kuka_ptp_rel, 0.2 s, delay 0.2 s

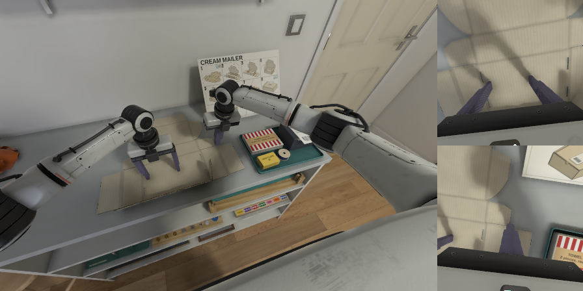R joints 67 26 -71 67 67 -79 36, 605 -166 31, 16 10 -98, 3 -100 -9, 0. L joints 65 14 -72 69 63 -91 52, 534 75 15, 1 0 -100, 1 -100 0, 104. Torso joints 376. Base. Head -18 48. Camera 142 -24 543, 64 -21 -74, -31 -95 0

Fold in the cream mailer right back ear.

R: PTP_REL {A1 -0.01, A2 -0.04, A3 0.04, A4 -0.15, A5 -0.02, A6 0.01, A7 -0.11}
L: PTP_REL {A1 -0.01, A2 0.00, A3 0.01, A4 -0.08, A5 0.02, A6 0.04, A7 -0.08}
L: GRIP(104.3)
